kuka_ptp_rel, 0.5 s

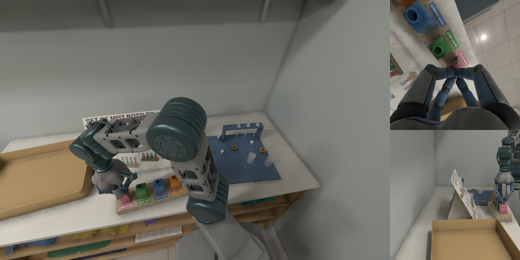R joints -26 -39 8 113 -1 58 -43, 348 383 129, 0 1 -100, -32 95 1, 12, tips 0 -15 157, 15 0 157, 0 16 157, -15 0 157. Torso joints 544. Base. Camera 21 149 719, 71 -13 -70, -18 -98 0

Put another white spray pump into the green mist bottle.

PTP_REL {A1 -0.04, A2 0.05, A3 -0.24, A4 -0.26, A5 -0.02, A6 0.49, A7 0.01}
GRIP(27.0)
SET_thumb({thumb_x 0.0, thumb_y -6.6, thumb_z 0.9})
SET_index({index_x 6.5, index_y 0.0, index_z 0.3})
SET_middle({middle_x 0.0, middle_y 5.7, middle_z 0.2})
SET_ring({ring_x -6.5, ring_y 0.0, ring_z 0.3})
